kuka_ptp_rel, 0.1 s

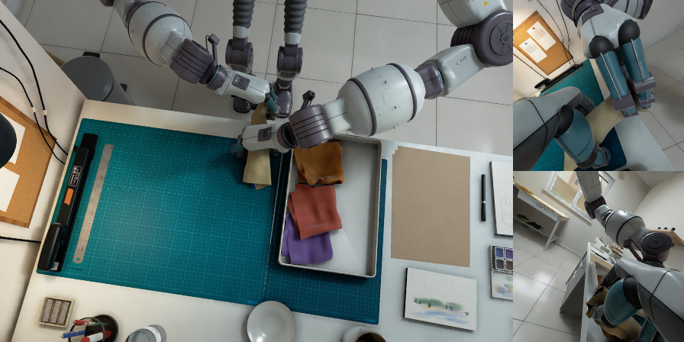R joints 33 31 -33 125 62 -61 -33, 478 43 71, 8 34 -94, 20 92 35, 7, tips 22 44 152, 30 71 154, 6 73 154. L joints 77 45 -76 108 78 -53 -30, 583 46 27, 0 3 -100, -8 100 3, 59, tips 21 -18 154, 30 -97 154, 6 -98 155. Torso joints 467. Base. Camera 952 77 1038, -29 -3 -96, -14 99 1

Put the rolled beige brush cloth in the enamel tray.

R: GRIP(5.5)
L: PTP_REL {A1 -0.02, A2 -0.14, A3 0.14, A4 -0.46, A5 1.02, A6 -0.10, A7 -0.81}
L: GRIP(56.9)
L: SET_thumb({thumb_x 0.9, thumb_y -2.5, thumb_z 0.0})
L: SET_index({index_x 0.0, index_y 2.1, index_z 0.5})
L: SET_middle({middle_x 0.0, middle_y 2.1, middle_z 0.0})
